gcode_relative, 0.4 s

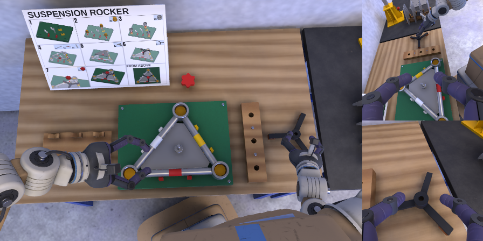R 225 -432 92, 60 -48 -64, -63 -78 0, 51, tips 0 -34 146, 0 33 146. L 315 32 383, -15 -76 -63, -89 39 -26, 32, tips 0 25 146, 0 -24 147. Base. Camera 157 18 1159, 25 -12 -96, -44 -90 0

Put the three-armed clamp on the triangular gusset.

T1 G91 G1 X0.3 Y0.4 Z-2.1 A0.0 B0.0 C0.0 S49.0
T1 M100 (thumb) 0.0 2.8 0.0
T1 M100 (index) 0.0 -2.6 0.0
T2 G91 G1 X0.0 Y0.0 Z0.0 A0.0 B0.0 C0.0 S32.2
